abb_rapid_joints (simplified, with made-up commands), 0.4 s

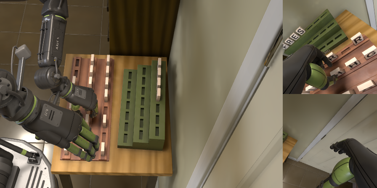R joints 106 46 -73 116 78 -98 67, 454 -158 489, 0 0 -100, 100 0 0, 96, tips 15 -12 123, 21 106 124, 4 106 125, -13 107 122, -28 104 102. L joints 61 40 -106 115 15 -76 103, 409 140 73, 0 1 -100, -99 -12 0, 13, tips 15 -27 124, 15 -66 125, 6 -44 74, -10 -40 66, -22 -39 60. Torso joints 449. Base. Camera 614 -509 1235, -2 55 -83, 99 13 6
T_ROB_R: MoveAbsJ [105.8,45.7,-72.6,116.1,77.6,-98.0,67.3], v10, fine, tool0;
T_ROB_R: g_MoveTo 96.0;
T_ROB_R: Set_thumb [15.0,-12.0,123.1];
T_ROB_R: Set_index [21.1,105.6,124.2];
T_ROB_R: Set_middle [3.9,106.3,125.3];
T_ROB_R: Set_ring [-12.5,106.7,121.6];
T_ROB_R: Set_little [-28.1,104.4,102.2];
T_ROB_L: MoveAbsJ [61.0,40.2,-106.2,114.8,14.6,-75.6,103.3], v10, fine, tool0;
T_ROB_L: g_MoveTo 12.7;
T_ROB_L: Set_thumb [14.8,-27.0,124.4];
T_ROB_L: Set_index [15.0,-65.9,124.9];
T_ROB_L: Set_middle [6.0,-43.5,74.4];
T_ROB_L: Set_ring [-10.1,-40.4,65.9];
T_ROB_L: Set_little [-21.7,-38.9,59.5];
Set_torso [449.5];
Set_base [0.0,0.0,0.0];

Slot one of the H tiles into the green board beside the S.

T_ROB_L: MoveAbsJ [59.3,39.6,-106.4,112.4,13.0,-74.0,103.8], v40, fine, tool0;
T_ROB_L: g_MoveTo 7.4;
T_ROB_L: Set_thumb [15.8,-33.0,123.4];
T_ROB_L: Set_index [16.0,-62.9,123.9];
T_ROB_L: Set_middle [5.8,-43.5,73.9];
T_ROB_L: Set_ring [-10.1,-40.4,64.9];
T_ROB_L: Set_little [-20.7,-38.9,58.5];
